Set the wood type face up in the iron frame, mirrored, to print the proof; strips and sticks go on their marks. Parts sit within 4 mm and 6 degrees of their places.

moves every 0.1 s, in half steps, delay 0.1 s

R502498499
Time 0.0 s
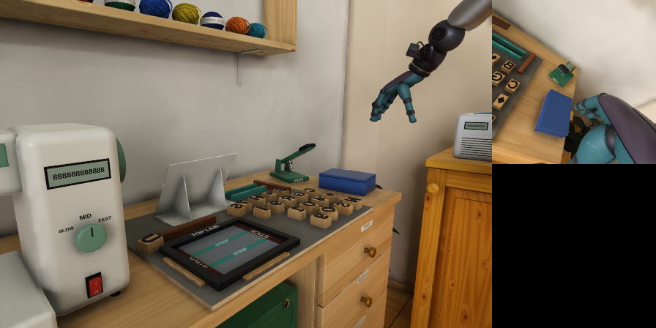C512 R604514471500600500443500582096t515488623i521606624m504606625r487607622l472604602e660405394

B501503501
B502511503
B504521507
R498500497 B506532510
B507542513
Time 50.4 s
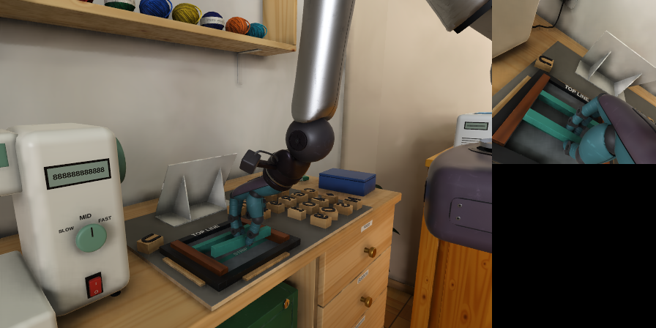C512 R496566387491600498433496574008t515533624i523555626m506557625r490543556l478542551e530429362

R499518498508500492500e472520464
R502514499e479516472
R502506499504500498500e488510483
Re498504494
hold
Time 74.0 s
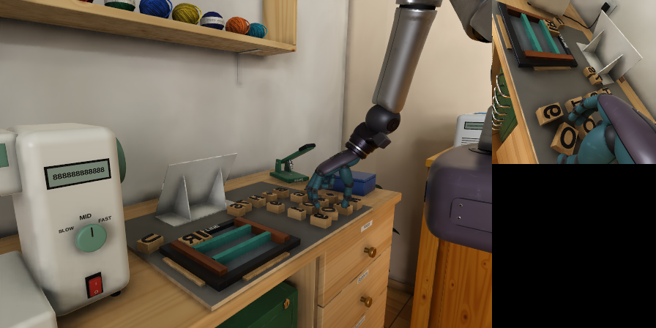C512 R550564430500600500401500513051t515514625i524580625m507580626r490541566l479539560e586430405

R499520498
R501514497500498500500
hold
hold
hold
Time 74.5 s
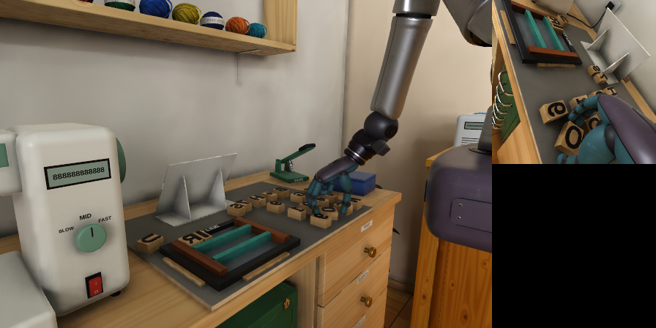C512 R550568430500600500401500511051t515514625i524580625m507580626r490541566l479539560e586432407

hold
hold
R499498498
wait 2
R499500498t500506500i500495500m500494500
hold
Ri500495500m500494500
Rt500505500i500495500m500494500
Ri500495500m500494500
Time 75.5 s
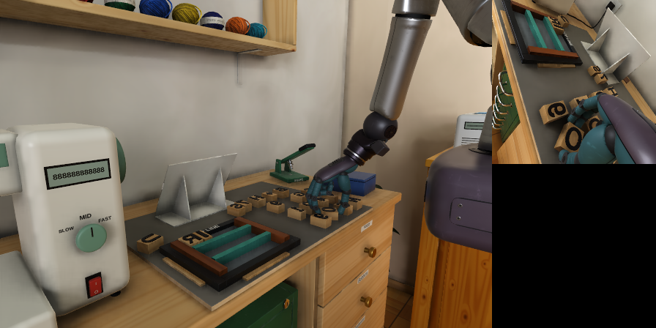C512 R549568430500600500401500511040t515519625i524574626m507573626r490541566l479539560e586432407

Rt500501500i500499500m500498500
Rt500505499i499498500m499497499r500500499l500500499
Rt501510498i499496499m499496498r500500497l500500497
Rt501513498i499495499m500494498l501500497
Rt501512498m500494498r500500497
R499486498t501513498i500494499m500493498r500500497l501501498
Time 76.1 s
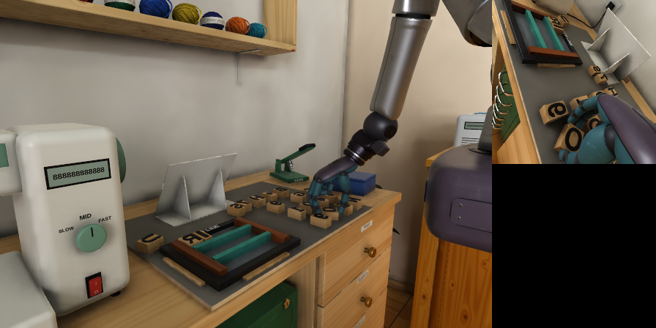C512 R549568430500600500401500511038t515520625i523573626m506572626r491541564l479539557e586432407

R498464496l501501498
R480450489500506500500r499500497l500500498
R450450476500514500500l500500498
R419464463500522500500r500500497l500500498
R399478457500528500500
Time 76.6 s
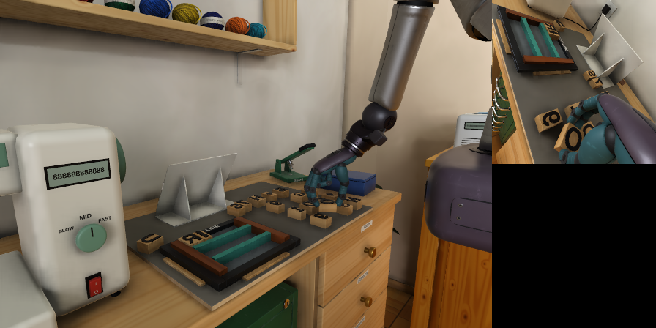C512 R544560428500600500401500516038t515520625i524573626m507572626r490540560l479540554e582425399

R390490452500530500500t500513498r500501498l500501498
R388496448500530500500
R388498446500530500500
R388498448500532500500r500501499l500501499
R387498449500532500500
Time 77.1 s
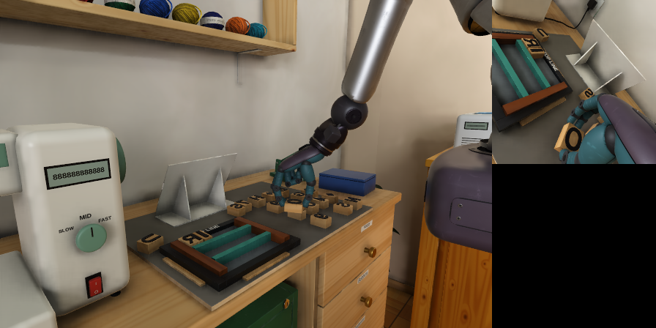C512 R520559418500600499407500537037t515520625i524572626m507572626r490541557l478541551e566423392

R387498450503532501500
R387498450503532501500r499501499
R387498450501532502500
R387498450501532502500
R393498453500530500500
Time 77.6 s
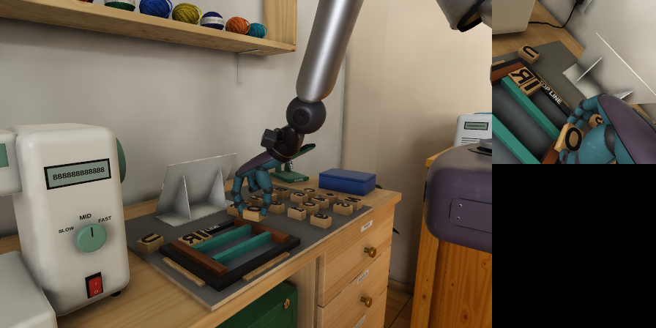C512 R496559407500600500418500558037t515520625i524572626m507572626r490543556l478542551e540425371

R408498457500526500500
R427502466501520502500
R453502477501512502500
R476502489
hold
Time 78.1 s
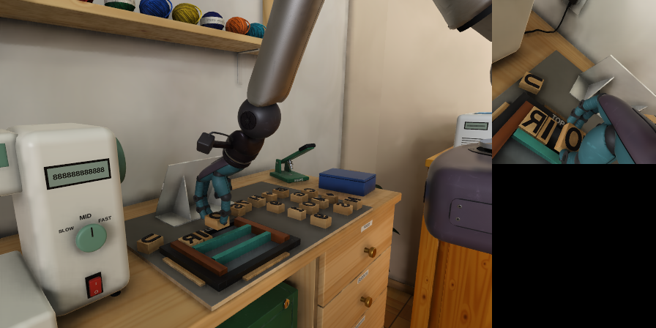C512 R479559400500600500428500570037t515520625i524572626m507572626r490543556l478542551e528429353

hold
hold
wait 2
R505498502
R505498502500502500500
R505498502
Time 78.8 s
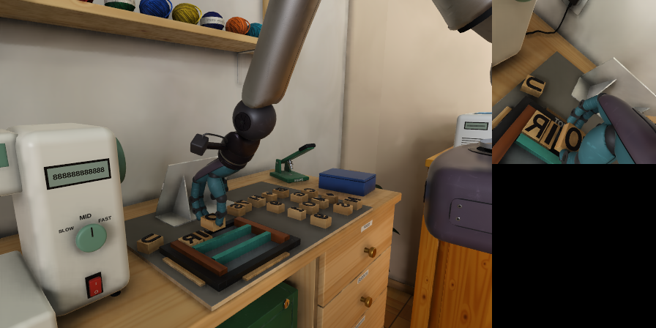C512 R478560400500600500429500570037t515520625i524572626m507572626r490543556l478542551e528429353

hold
hold
R502502499500498500500
R502504499
R502512499
R503518501
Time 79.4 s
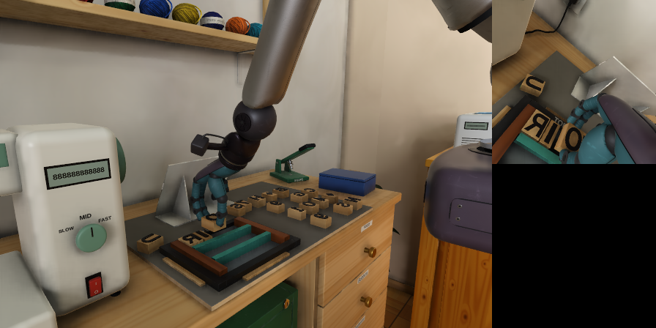C512 R478560400500600500429500570037t515520625i524572626m507572626r490543556l478542551e527430353

R504524500
R504524498
R501516497
R498506496
R496500495
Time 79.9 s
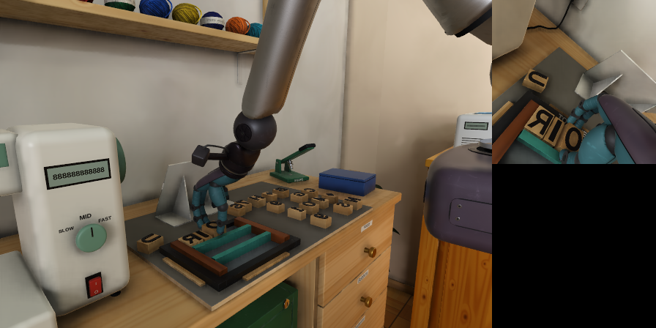C512 R478565400500600500428500570037t515520625i524572626m507572626r490543556l478542551e525433354

R496498495
R497498497
hold
hold
hold
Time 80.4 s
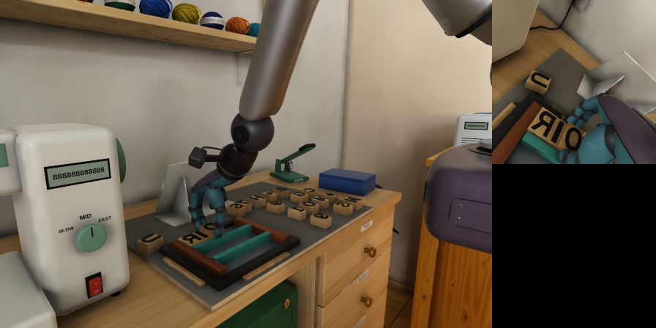C512 R477565399500600500428500570037t515520625i524572626m507572626r490543556l478542551e524433353

Rt501506499i499497499m500497499
R502496499t501500500i500499500m500499500
Rt500498500i500502500m500502500
Rt500496500i500504500m500504500
Ri500504500m500504500
Rt500498500m500503500r500499501l500499501
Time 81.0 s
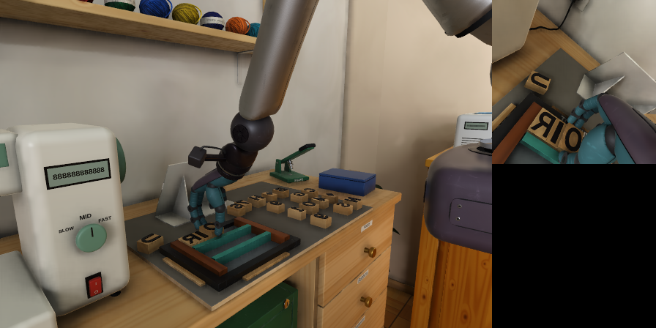C512 R477564399500600500428500570044t515516625i524576625m507575626r490543556l478542551e524433353

Rt500500499r501497503
Rt500501500r500498506l501498505
R506490508t500498500i500503500m500503500l501499504
R513474520r500500503
R525468548r500500502l501499503
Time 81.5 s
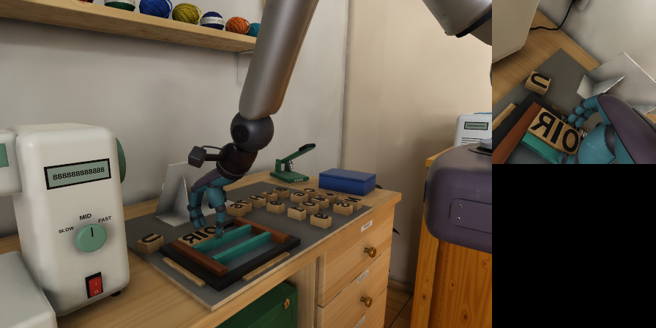C512 R478563400500600500429500570050t515514625i524579626m507579626r490540562l478540555e526432354

R539476577r500500502
R551490604r500500502l500499502
R557496617r500500502l500500502
R558498621r500500502
R560496620
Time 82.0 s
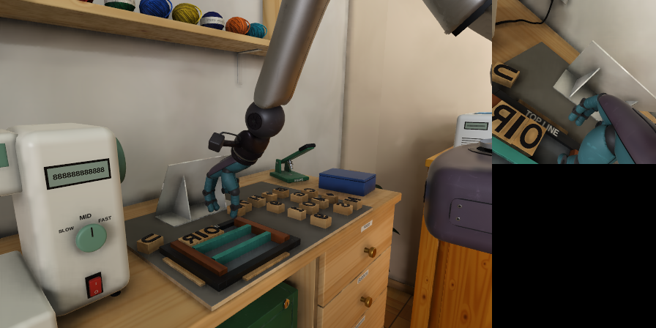C512 R487560421500600500428500570051t515514625i524580626m507580626r490540565l479539559e536429375

R562498619
R561498622500502500500
R560498620
R559500616
R550506601
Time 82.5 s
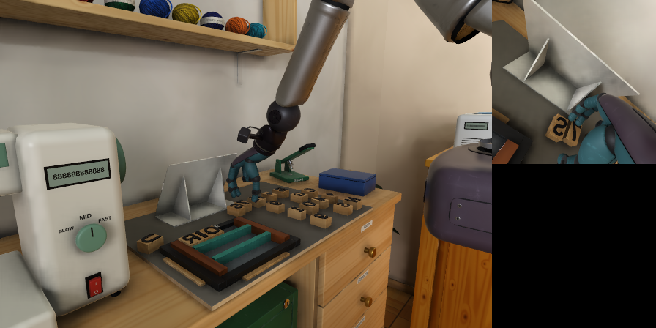C512 R499560444501600499429501570051t515514625i524580626m507580626r490540566l479539559e554433397

R539518575
R522522547
R511516521
hold
hold
